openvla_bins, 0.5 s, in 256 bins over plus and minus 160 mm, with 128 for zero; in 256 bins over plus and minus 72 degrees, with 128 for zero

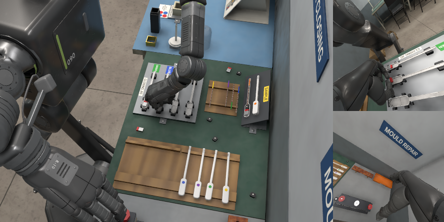R -131 149 650, 0 60 80, 93 28 -21, 96, tips 15 -12 123, 21 106 124, 4 106 125, -13 107 122, -28 104 102. L -24 -22 1359, 1 60 80, 100 -3 0, 3, tips 18 -33 107, 18 -58 108, 7 -44 65, -10 -42 58, -22 -41 52. Base. Camera 1102, 0 -60 -80

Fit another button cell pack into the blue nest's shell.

128 128 128 128 128 128 255 128 128 128 128 128 128 128 128 128 128 128 128 128 128 128 128 128 129 127 129 129 1 128 128 128 128 128 128 128 128 129 128 128 129 128 128 129 128 128 128
